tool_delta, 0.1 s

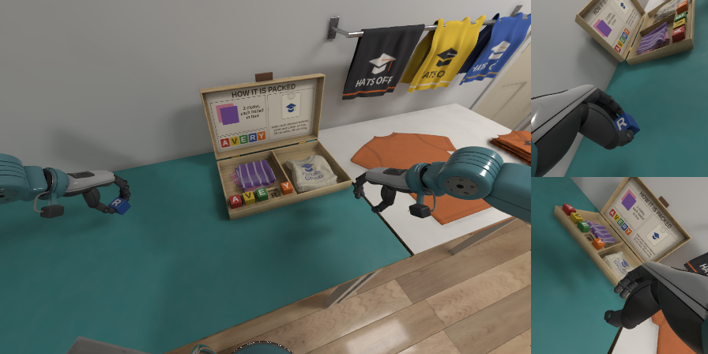R 271 430 317, 0 100 1, -48 -1 88, 37, tips 15 21 124, 21 73 125, 4 73 125. L -403 442 319, 0 100 0, -35 0 -94, 27, tips 17 -26 124, 21 -68 125, 4 -69 124. Base. Head 10 47. Camera 1328, 0 73 69, 100 0 0

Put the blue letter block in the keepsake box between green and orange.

R500500500500500500499t500500500i500500500m500500500 L539471495500500488485t502484496i500511497m500505498 B500500500
